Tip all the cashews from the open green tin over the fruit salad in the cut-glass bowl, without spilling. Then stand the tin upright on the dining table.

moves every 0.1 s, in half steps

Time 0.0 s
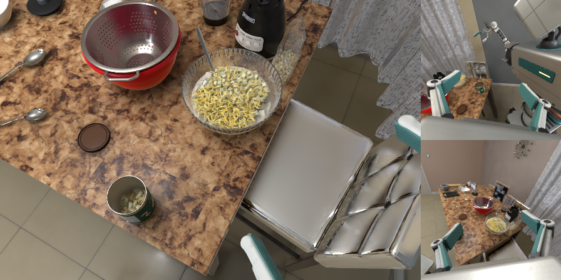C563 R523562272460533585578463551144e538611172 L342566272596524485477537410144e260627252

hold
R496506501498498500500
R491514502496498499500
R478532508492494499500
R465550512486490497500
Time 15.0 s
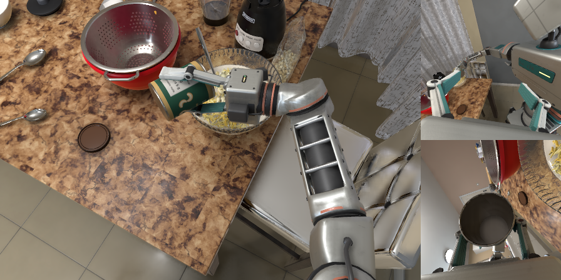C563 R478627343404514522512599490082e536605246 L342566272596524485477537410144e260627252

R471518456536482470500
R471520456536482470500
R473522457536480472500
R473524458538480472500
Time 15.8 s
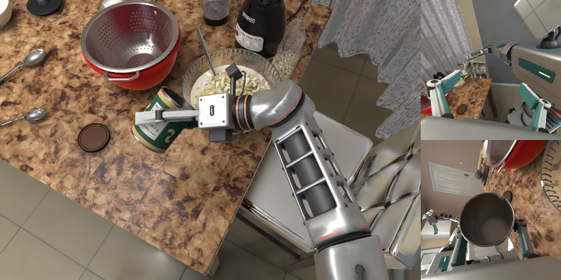C563 R468634329409539514541584536082e540602237 L342566272596524485477537410144e260627252

R478536463538482472500
R480538466538482472500
R479540468538482472500
R481542470538482472500
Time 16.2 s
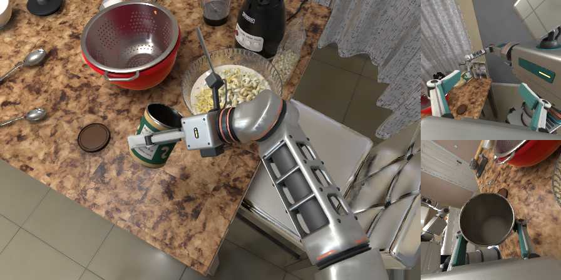C563 R465641324415550515548566558082e542601233 L342566272596524485477537410144e260627252

R483544472536482472500
R485546473536482472500
R486546475536482472500
R486548477538482472500
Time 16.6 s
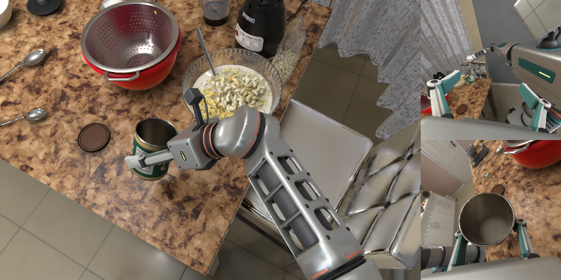C563 R462647320421559517551546573082e543600229 L342566272596524485477537410144e260627252

R487550481538482472500
R489552484538482472500
R491560484538484472500
R491566484535484474500
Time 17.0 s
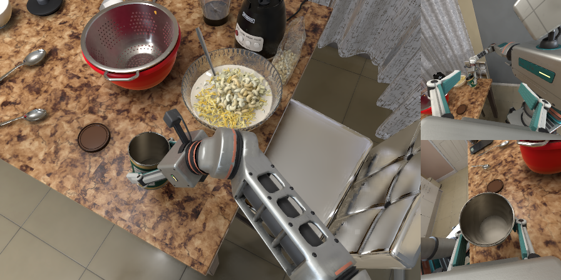C563 R460657316430568524547517587082e543599226 L342566272596524485477537410144e260627252

R492574486528488479500
R494574489519490485500
R495566493
R497550495505498497500
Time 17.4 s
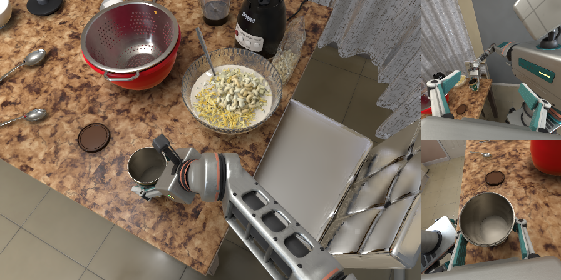C563 R459669314436571529542501591082e543600226 L342566272596524485477537410144e260627252

R500534498
R500520500
hold
R500506500
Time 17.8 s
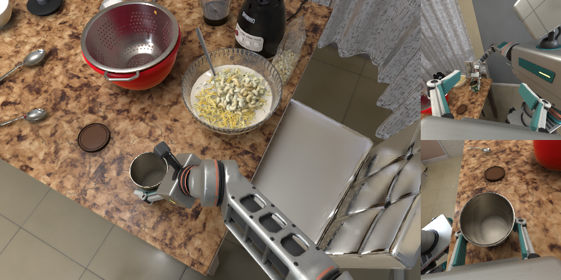C563 R458674314436571530542500591082e543601227 L342566272596524485477537410144e260627252

hold
hold
hold
hold
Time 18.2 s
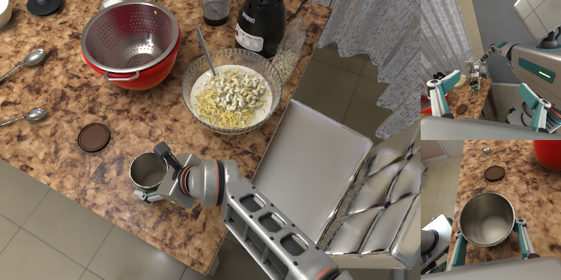C563 R458674314436571530542500591082e543601227 L342566272596524485477537410144e260627252

hold
R500502500500500500540
R500502500500500500540
R500502500500500500540
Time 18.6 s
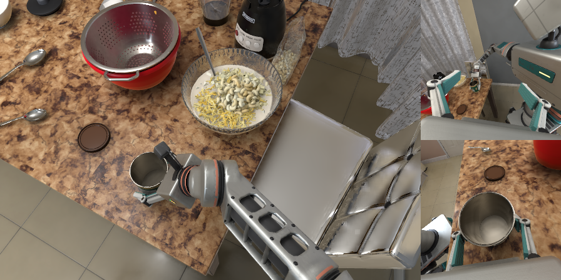C563 R458674314436571530542500591105e543601227 L342566272596524485477537410144e260627252

R500500500500500500540
hold
hold
hold
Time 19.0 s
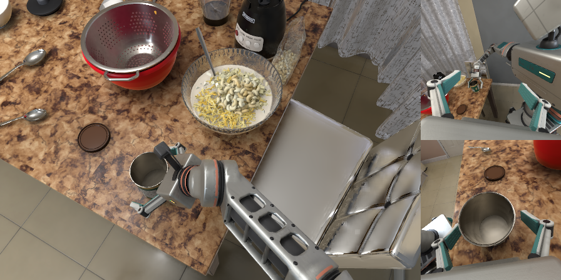C563 R458674314436571530542500591144e543601227 L342566272596524485477537410144e260627252

hold
R502498500
R507494497
R513484494
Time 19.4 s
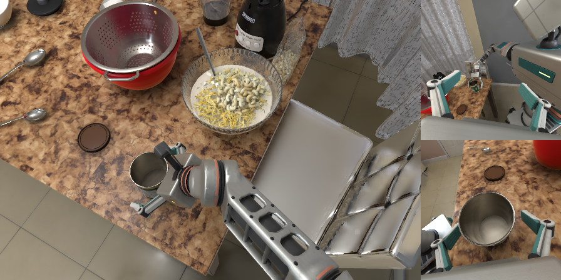C563 R459674314436571530542500591144e543601226 L342566272596524485477537410144e260627252

R527468487
R538450481
R553432475e512480437
R560416472e509480430
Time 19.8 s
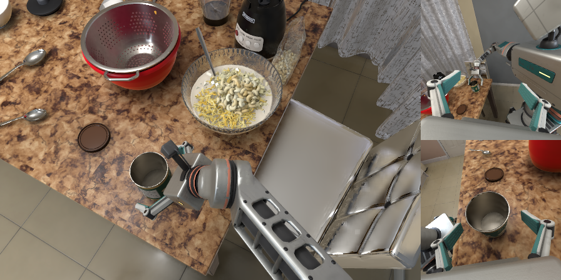C563 R464667311436571530542500591144e544598220 L342566272596524485477537410144e260627252

R564408471e507484426
R562404471e505486430
R556412474
R544426480
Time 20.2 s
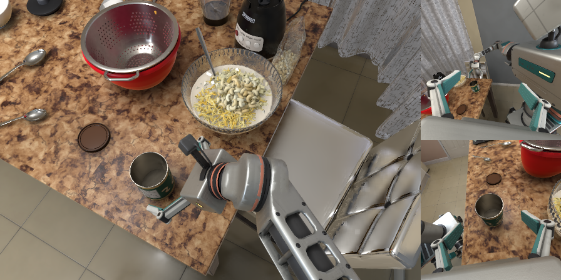C563 R475651306436571530543499590144e545595208 L342566272596524485477537410144e260627252

R531446485
R520464491
hold
hold
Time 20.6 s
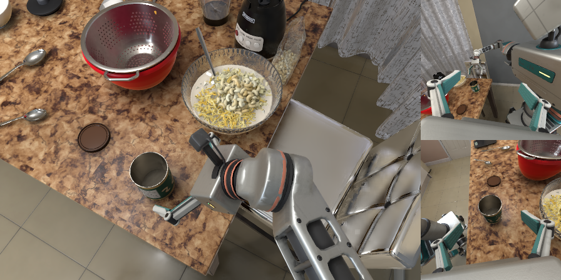C563 R479644304436571530542500591144e545594204 L342566272596524485477537410144e260627252

hold
hold
R500500500
hold
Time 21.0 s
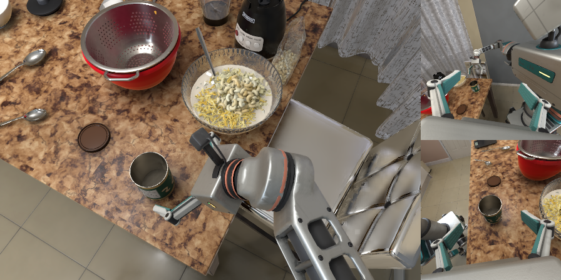C563 R479644304436571530542500591144e545594204 L342566272596524485477537410144e260627252

hold
hold
hold
hold
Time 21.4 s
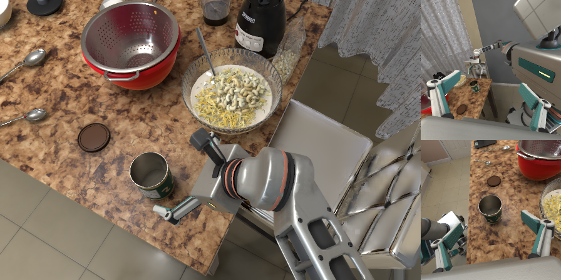C563 R479644304436571530542500591144e545594204 L342566272596524485477537410144e260627252

hold
hold
hold
hold
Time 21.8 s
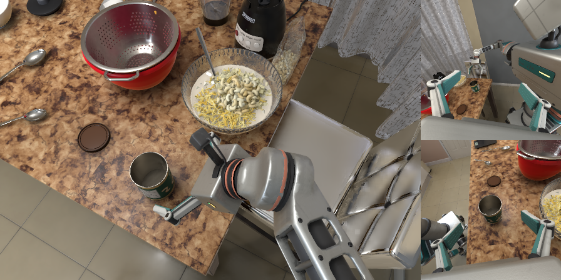C563 R479644304436571530542500591144e545594204 L342566272596524485477537410144e260627252

hold
hold
hold
hold
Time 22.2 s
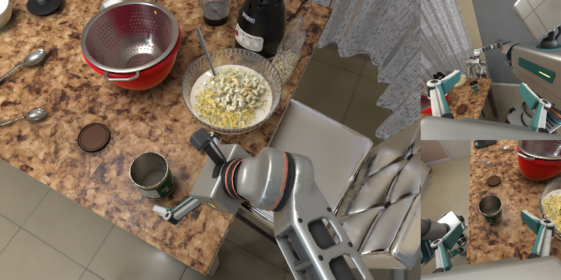C563 R479644304436571530542500591144e545594204 L342566272596524485477537410144e260627252

hold
hold
hold
hold
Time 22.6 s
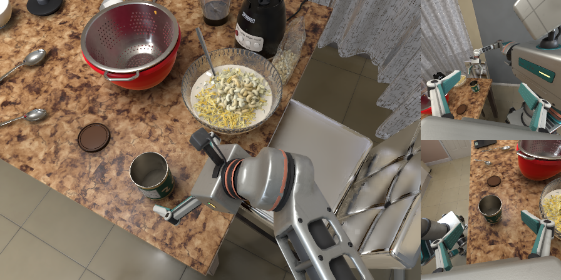C563 R479644304436571530542500591144e545594204 L342566272596524485477537410144e260627252

done
